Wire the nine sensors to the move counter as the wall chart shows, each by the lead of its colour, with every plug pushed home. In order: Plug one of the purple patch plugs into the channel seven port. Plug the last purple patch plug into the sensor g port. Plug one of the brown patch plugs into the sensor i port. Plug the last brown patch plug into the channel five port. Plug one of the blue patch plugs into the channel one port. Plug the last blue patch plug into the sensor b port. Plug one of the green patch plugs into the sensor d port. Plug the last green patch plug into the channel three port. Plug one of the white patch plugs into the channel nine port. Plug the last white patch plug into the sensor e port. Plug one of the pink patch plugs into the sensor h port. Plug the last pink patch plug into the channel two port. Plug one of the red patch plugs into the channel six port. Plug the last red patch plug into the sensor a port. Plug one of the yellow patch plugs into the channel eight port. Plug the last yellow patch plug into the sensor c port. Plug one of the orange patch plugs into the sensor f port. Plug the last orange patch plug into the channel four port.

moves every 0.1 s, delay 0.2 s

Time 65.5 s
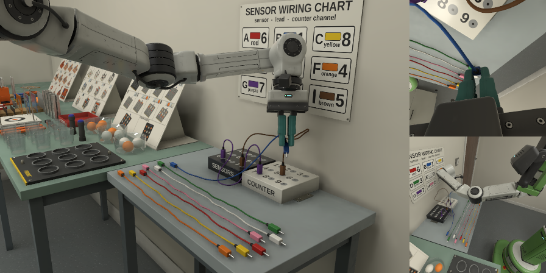C516 R546565462495596474598499480011e467517473

R494486553522525491500e480477519
R494491544518523491500
R495494535514520491500
R496498525509512494500
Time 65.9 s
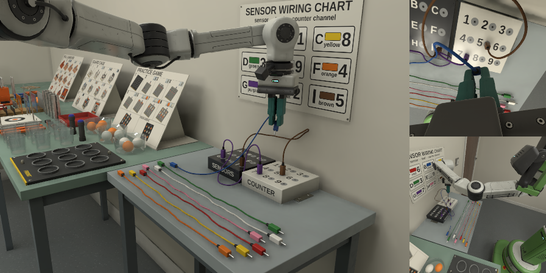C516 R543559486505600507582500443011e459507480

R497499518
R499500510
hold
hold
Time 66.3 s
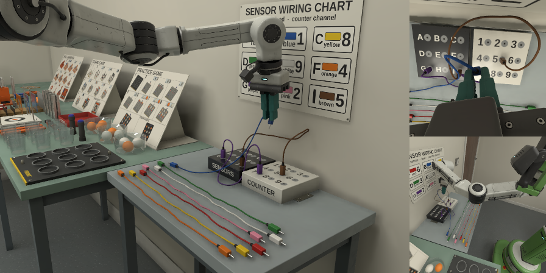C516 R542559493510599512578500437011e454507482

hold
R506499499503500498500
R512499499506500495500
R516501499509500492500
R516505499512500490500
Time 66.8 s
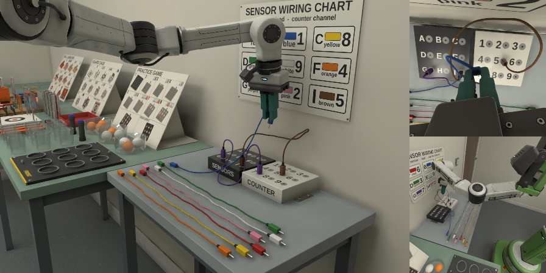C516 R545559493513598516578500437011e455507482

R513510498513500490500
R509515497513500490500
R505522497512500490500e489513501
R503527497511500491500e489515500
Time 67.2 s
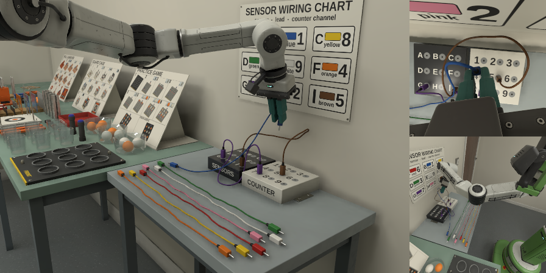C516 R550563492526590534578501438011e453511482

R501533498507500494500e494518497
R501535499
R500529500
R500521499
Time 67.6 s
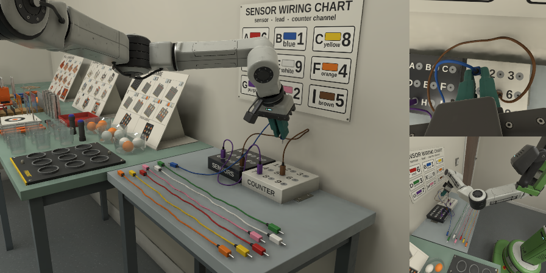C516 R551576491534584543578500438011e450518481

R500516500
R499515500
R499512500
R500509500
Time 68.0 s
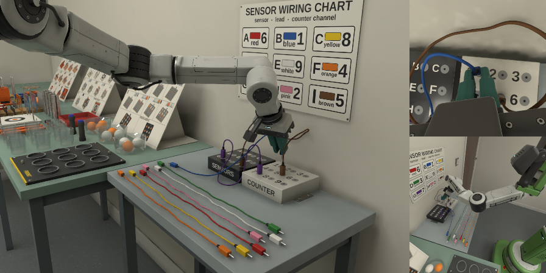C516 R551584491534584543578500438011e450523479

R500505499
R500503499
R500503500
R500505500
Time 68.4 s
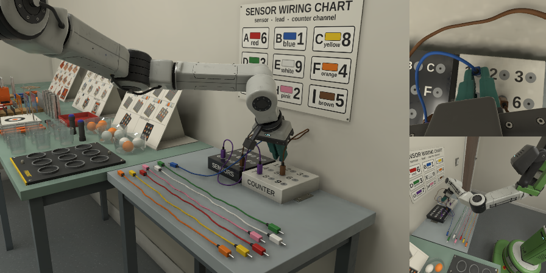C516 R551587491534584543578500438011e450524478

R499507500e501500500
R500509500
R500511500
R500511500
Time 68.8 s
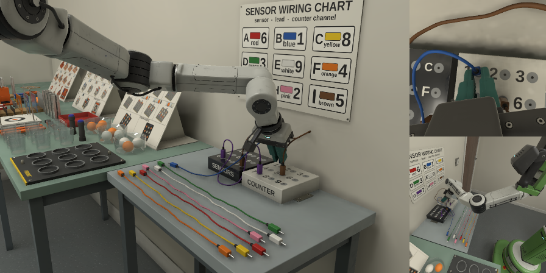C516 R551590491534584543578500437011e451525478

R500510500
R500506500
R500502500
R500499500
